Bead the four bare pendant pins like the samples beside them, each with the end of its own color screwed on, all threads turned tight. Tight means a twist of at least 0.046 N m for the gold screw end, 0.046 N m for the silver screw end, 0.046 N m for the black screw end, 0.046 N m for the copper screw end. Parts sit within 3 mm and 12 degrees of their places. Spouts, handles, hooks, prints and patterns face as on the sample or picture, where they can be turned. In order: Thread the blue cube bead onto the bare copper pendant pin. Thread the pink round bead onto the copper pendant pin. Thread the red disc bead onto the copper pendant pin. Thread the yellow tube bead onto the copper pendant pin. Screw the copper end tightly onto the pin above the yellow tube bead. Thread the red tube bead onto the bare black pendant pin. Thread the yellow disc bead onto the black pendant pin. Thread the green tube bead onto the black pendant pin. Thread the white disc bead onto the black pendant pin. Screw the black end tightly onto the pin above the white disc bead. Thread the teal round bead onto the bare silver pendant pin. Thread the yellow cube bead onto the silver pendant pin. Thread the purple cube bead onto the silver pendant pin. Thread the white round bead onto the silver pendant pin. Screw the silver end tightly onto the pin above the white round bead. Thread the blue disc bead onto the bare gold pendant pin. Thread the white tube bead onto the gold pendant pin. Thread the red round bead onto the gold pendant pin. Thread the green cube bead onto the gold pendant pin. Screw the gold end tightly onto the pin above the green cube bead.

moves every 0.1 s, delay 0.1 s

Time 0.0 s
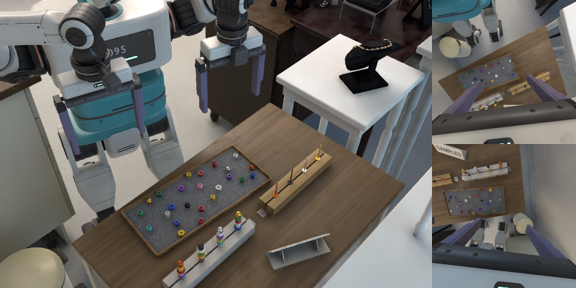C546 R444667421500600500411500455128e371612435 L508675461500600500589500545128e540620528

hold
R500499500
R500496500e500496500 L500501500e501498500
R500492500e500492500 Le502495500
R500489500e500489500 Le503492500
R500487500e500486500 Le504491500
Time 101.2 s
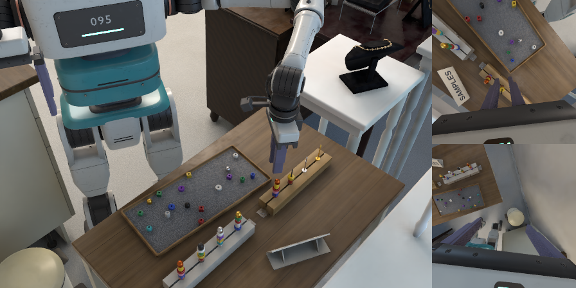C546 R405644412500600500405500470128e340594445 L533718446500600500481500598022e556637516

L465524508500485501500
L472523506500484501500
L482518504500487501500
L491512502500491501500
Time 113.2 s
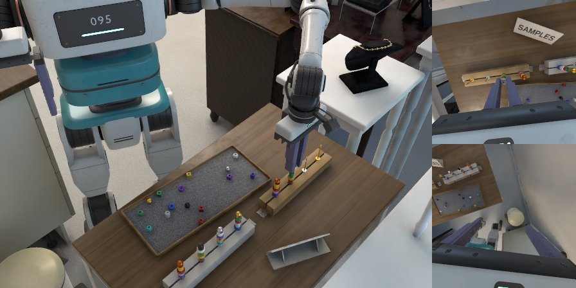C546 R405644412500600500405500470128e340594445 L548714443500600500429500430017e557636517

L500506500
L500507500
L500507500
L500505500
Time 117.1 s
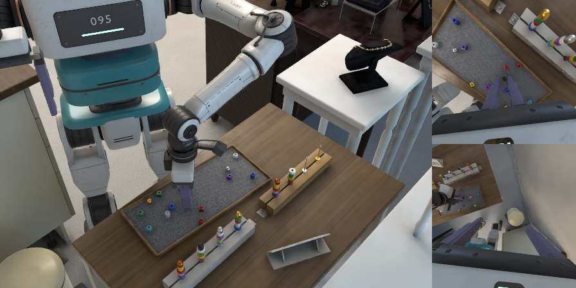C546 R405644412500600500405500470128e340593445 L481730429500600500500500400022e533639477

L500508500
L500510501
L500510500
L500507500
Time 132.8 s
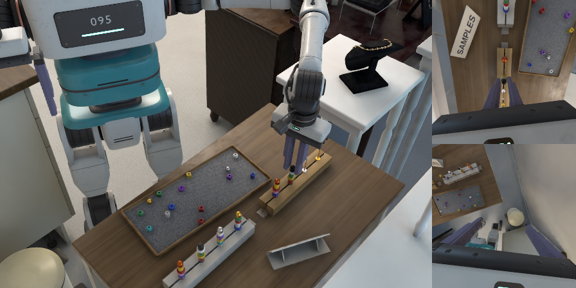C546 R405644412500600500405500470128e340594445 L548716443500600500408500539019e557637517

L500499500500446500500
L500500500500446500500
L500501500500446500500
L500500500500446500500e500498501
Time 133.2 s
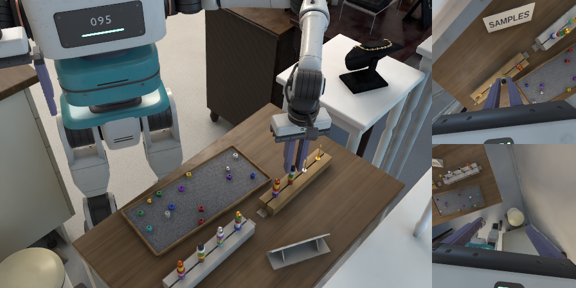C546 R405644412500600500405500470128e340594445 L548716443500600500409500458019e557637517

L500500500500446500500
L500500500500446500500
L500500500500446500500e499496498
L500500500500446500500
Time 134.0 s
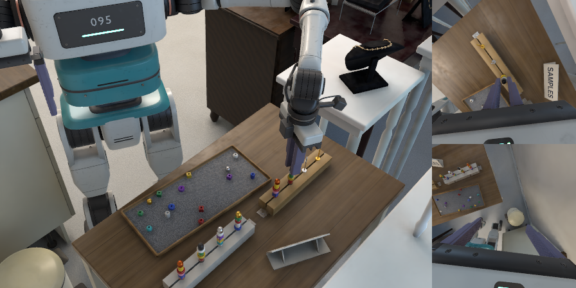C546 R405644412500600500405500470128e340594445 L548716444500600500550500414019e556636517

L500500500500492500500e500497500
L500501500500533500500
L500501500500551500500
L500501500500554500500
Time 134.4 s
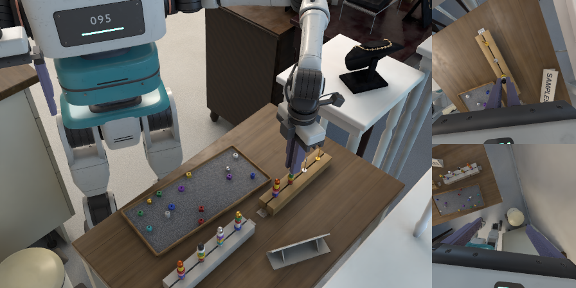C546 R405644412500600500405500470128e340593445 L548716444500600500525500403012e557635517

L500501500500554500500
L500501500500554500500e499499498
L500501500500554500500
L500501500500554500500
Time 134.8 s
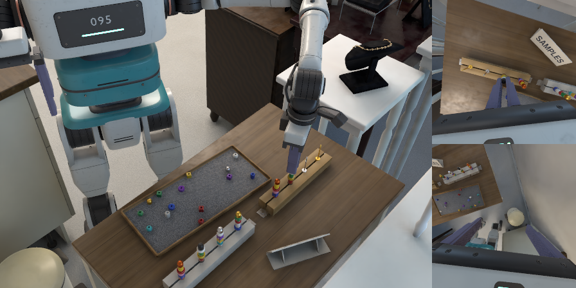C546 R405644412500600500405500470128e340594445 L548716444500600500445500416012e556636517

L500501499500554500500
L500501499500554500500
L500501499500554500500e500498500
L500501499500554500500
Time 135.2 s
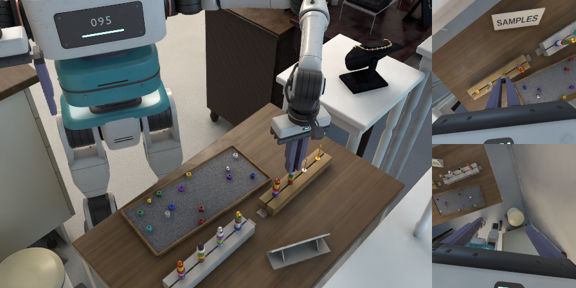C546 R405644412500600500405500470128e340594445 L548716444500600500401500484012e557636517

L500501499500554500500
L500501499500554500500
L500501499500554501500
L499501499500554501500e500499501
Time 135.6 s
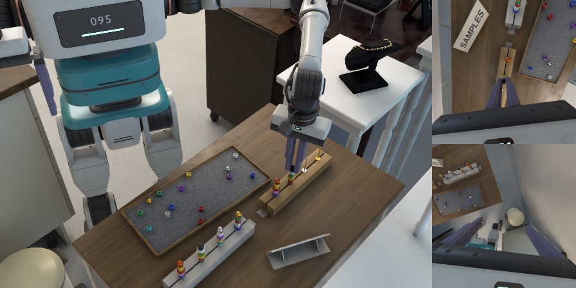C546 R405644412500600500405500470128e340594445 L548716444500600500422500563012e557637517

L499501499499554500500
L499501499500554500500
L499501500500554501500
L499501500500554501500
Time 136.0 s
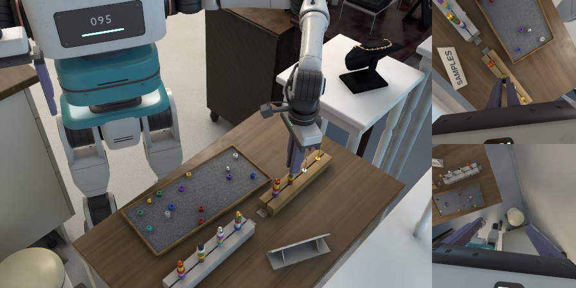C546 R405644412500600500405500470128e340594445 L548716444500600500494500600012e557638517

L499501500500554500500e500500500
L499501500500555500500
L499501500500555500500
L499501500500554500510
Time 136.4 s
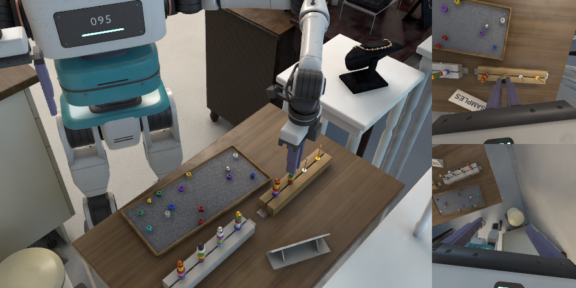C546 R405644412500600500405500470128e340594445 L548716443500600500570500571012e557638517

L499501500500554500507e500499500
L500501500501550500500
L500500500500531500500
hold
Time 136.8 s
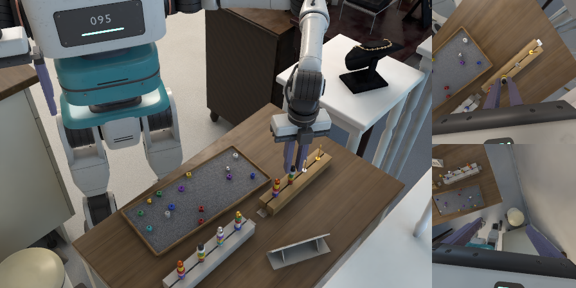C546 R405644412500600500405500470128e340593445 L548716443500600500599500511019e557638517

L500500500500501500500
L500500500
hold
hold
L500500500500477500500
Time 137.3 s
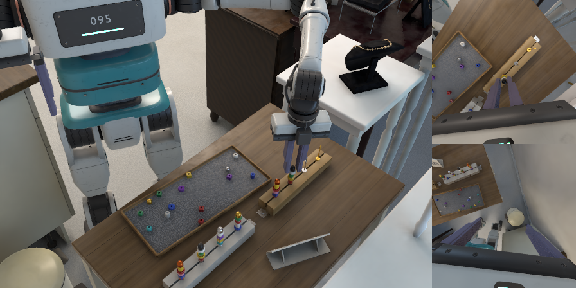C546 R405644412500600500405500470128e340593445 L548716444500600500599500510019e557638517

L500500500500454500500
L500500500500446500500e500498501
L500500500500446500500
L500500500500446500500
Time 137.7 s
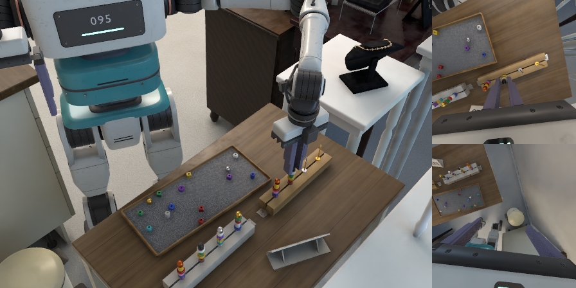C546 R405644412500600500405500470128e340593445 L548716444500600500572500569019e557638517

L500500500500446500500e500498501
L500500500500446500500
L500499499500446500500
L500500500500446500500
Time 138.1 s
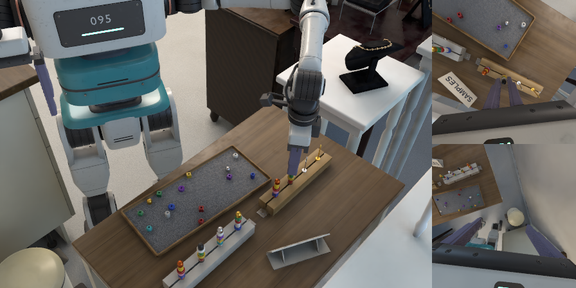C546 R405644412500600500405500470128e340593445 L548716444500600500497500600019e557638517

L500500500500446500500e500498501
L500500500500446500500
L500500500500446500500
L500500500500446500500e500498502
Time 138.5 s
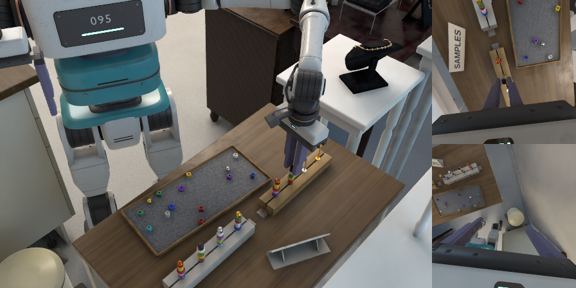C546 R405644412500600500405500470128e340593445 L548716443500600500424500565019e557637517

L501500500500446500500
L500500500500446500500
L500500500500446500500e500498501
L500500500500446500500
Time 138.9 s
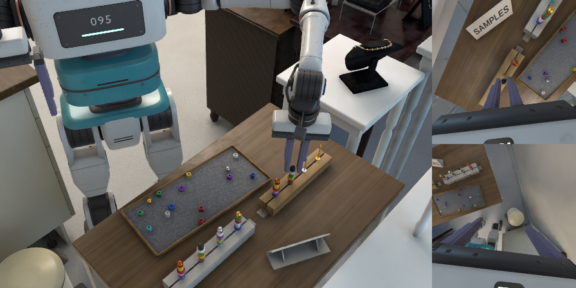C546 R405644412500600500405500470128e340594445 L548716444500600500401500488019e557637517

L500500500500446500500
L500500500500446500500e500498501
L500500500500446500500
L500500500500446500500
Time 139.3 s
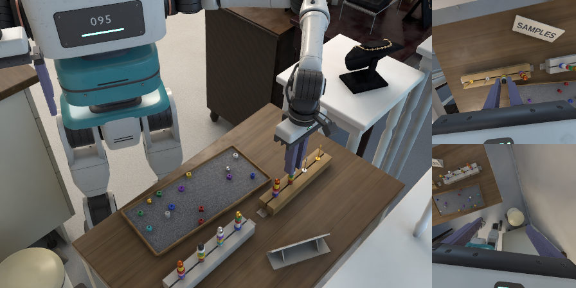C546 R405644412500600500405500470128e340593445 L548716443500600500442500418019e557636517

L500500500500446500500
L500500500500446500500e499495498
L500500500500446500500
L500500500500446500500
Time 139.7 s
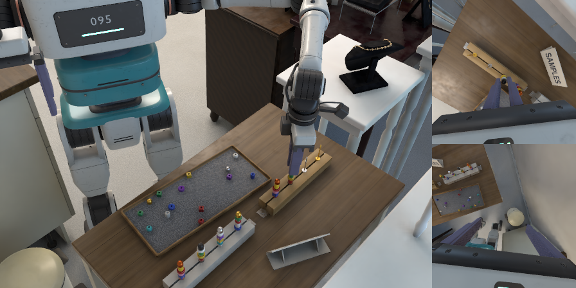C546 R405644412500600500405500470128e340594445 L548716443500600500522500402019e556635517

L500500500501454500489
L500500500501492500500
L500500500500533500500
L500500500500551500500
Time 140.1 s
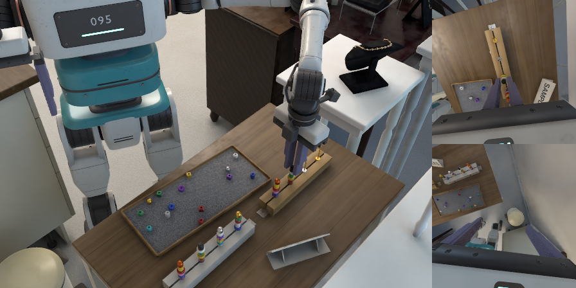C546 R405644412500600500405500470128e340594445 L548716443500600500553500415019e556636517

L500500500500554500500e500499501
L500500500500554500500
L500500500500554500500
L500500500499554500500
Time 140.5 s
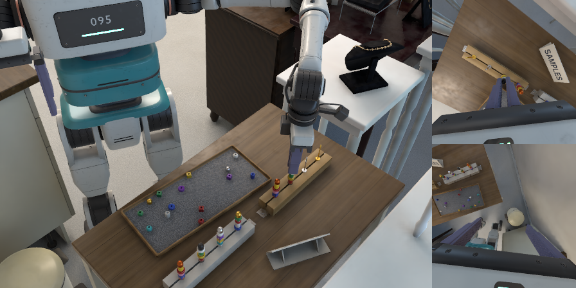C546 R405644412500600500405500470128e340594445 L548716444500600500473500404012e556636517

L500500500499554500500e500499500
L500500500500554500500
L500500500500554500500
L500500500500554500500
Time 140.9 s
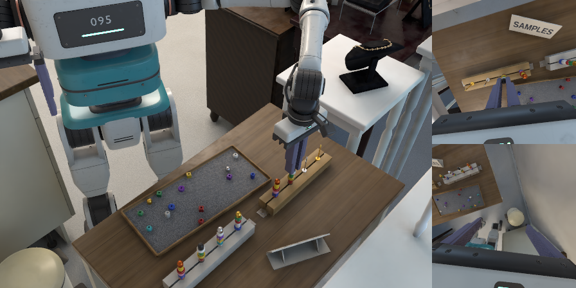C546 R405644412500600500405500470128e340594445 L548716444500600500411500455012e557636517

L500500500500554500500
L500500500500554500500
L500500500500554500500e500499500
L500500500500554500500
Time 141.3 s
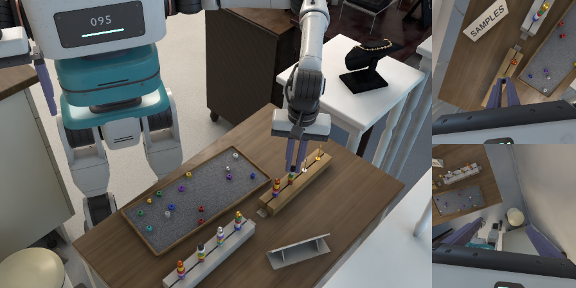C546 R405644412500600500405500470128e340593445 L548716444500600500407500536012e557637518

L500500500500554500500
L500500500500554500500
L499500500500554500500e500499500
L499500500500554500500
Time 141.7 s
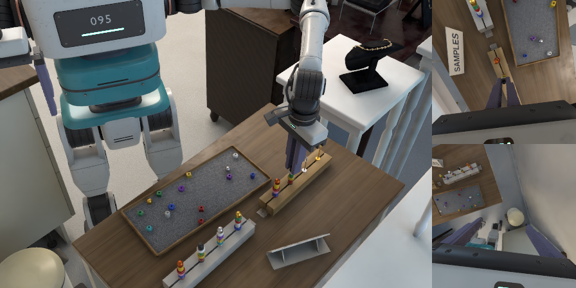C546 R405644412500600500405500470128e340593445 L548716444500600500464500593012e557637518

L499500500500554500500
L500500500500554500500
L500500500500554500500
L500500500500554500500e499497498
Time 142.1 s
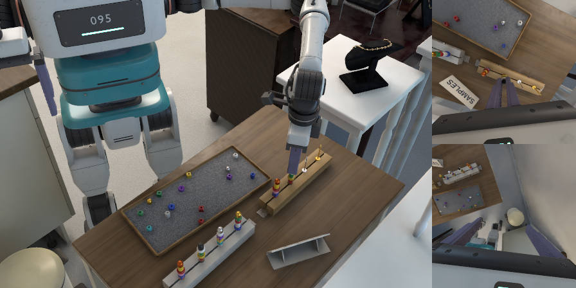C546 R405644412500600500405500470128e340593445 L548716444500600500544500590012e557638517

L500500500500554500510
L500500500500554500507
L500500500500550500500
L500500500500531500500
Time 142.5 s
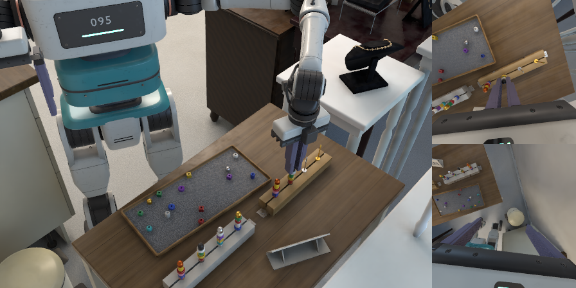C546 R405644412500600500405500470128e340594445 L548716443500600500596500528022e557638517

hold
hold
L500500500500500499500
hold
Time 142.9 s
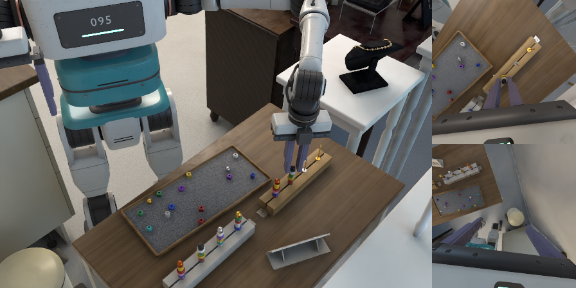C546 R405644412500600500405500470128e340594445 L548716444500600500599500511019e557638517

L500500500500500500500
hold
hold
L500500500500477500500
L500500500500454500500
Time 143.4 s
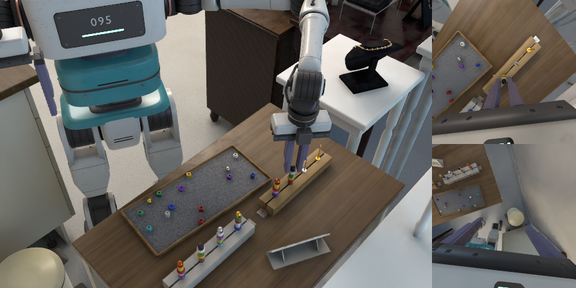C546 R405644412500600500405500470128e340594445 L548716444500600500597500525019e557638517

L500500500500447500500e500497501
L500500500500446500500
L500500499500446500500
L500501500500446500500
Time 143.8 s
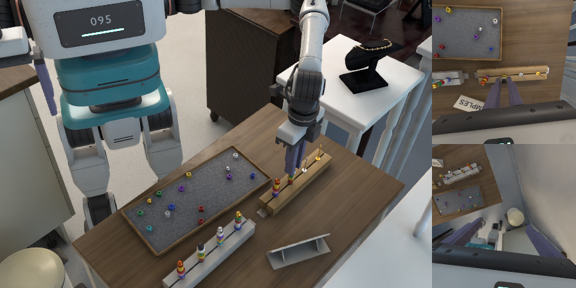C546 R405644412500600500405500470128e340594445 L548716443500600500548500588019e557638517

L500500500500446500500e500498501
L500499500500446500500
L500499500500446500500
L500501500500446500500
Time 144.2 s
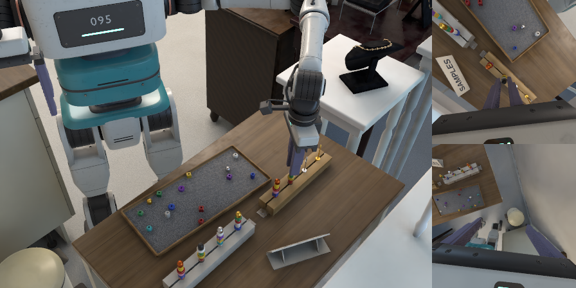C546 R405644412500600500405500470128e340594445 L548716443500600500467500594019e557638517

L500501500500446500500e500497502
L500500500499446500500
L499499500500446500500
L500500500500446500500
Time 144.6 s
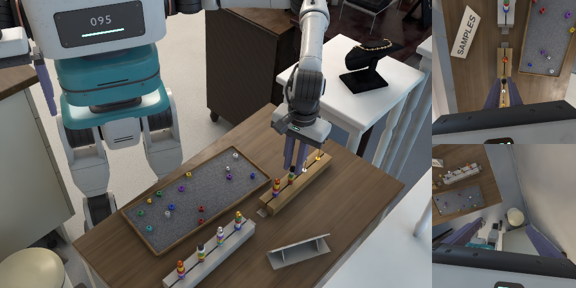C546 R405644412500600500405500470128e340594445 L548716443500600500408500539019e557637517

L500500500500446500500e500498501
L500500500500446500500
L500500500500446500500
L500500500500446500500e500498501
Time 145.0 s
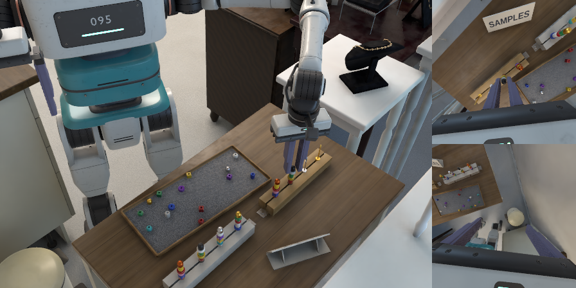C546 R405644412500600500405500470128e340594445 L548716443500600500409500458019e557637517

L500500500500446500500
L500500500500446500500
L500500500500446500500e499497498
L500500500500446500500
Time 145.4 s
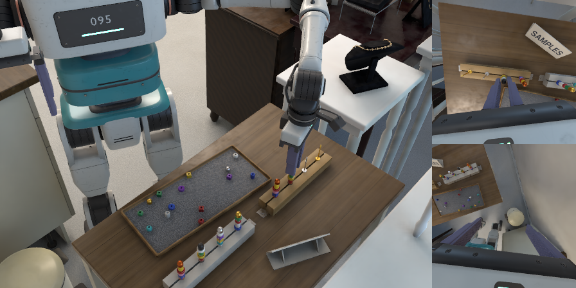C546 R405644412500600500405500470128e340594445 L548716444500600500470500405019e556636517

L500499500500446500500
L500500500500446500500
L500501500500446500500
L500500500500454500489e499496497
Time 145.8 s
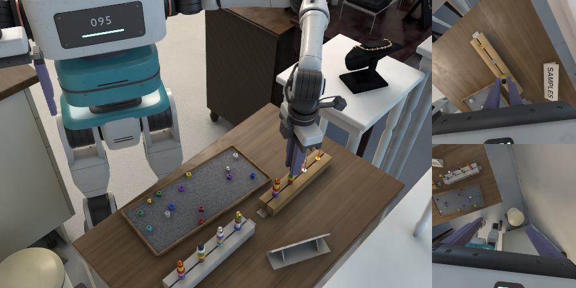C546 R405644412500600500405500470128e340594445 L548716443500600500550500414019e556636517

L500500500501492500500
L500500500500533500500
L500501500500551500500
L500501500500554500500
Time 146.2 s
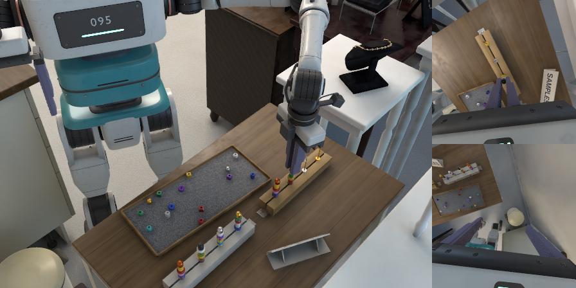C546 R405644412500600500405500470128e340594445 L548716444500600500525500403012e556635517

L500501500500554500500
L500501500500554500500e500499500
L500501500500554500500
L500501500500554500500
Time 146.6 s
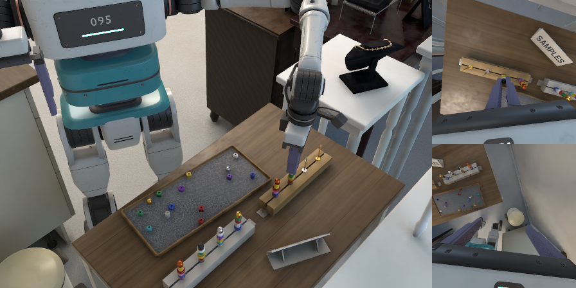C546 R405644412500600500405500470128e340594445 L548716444500600500445500416012e556636517

L500501499500554500500
L500501499500554500500
L500501499500554500500e500500500
L500501499500554501500
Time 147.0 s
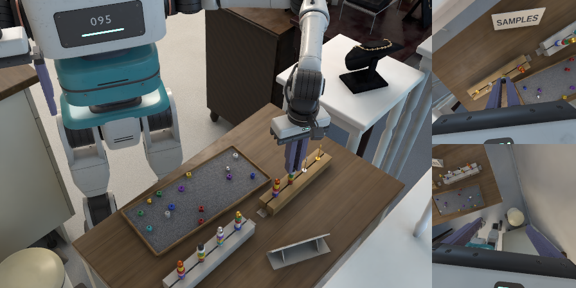C546 R405644412500600500405500470128e340594445 L548716444500600500401500484012e557637517

L500501499500554501500
L500501499499554500500
L500501499499554500500e500498501
L499501499500554500500
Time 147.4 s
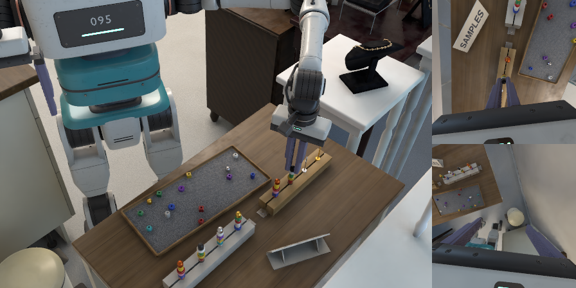C546 R405644412500600500405500470128e340594445 L548716444500600500422500563012e557637517

L499501499500554500500
L499501500500554500500
L499501500500554500500
L499501500500554501500
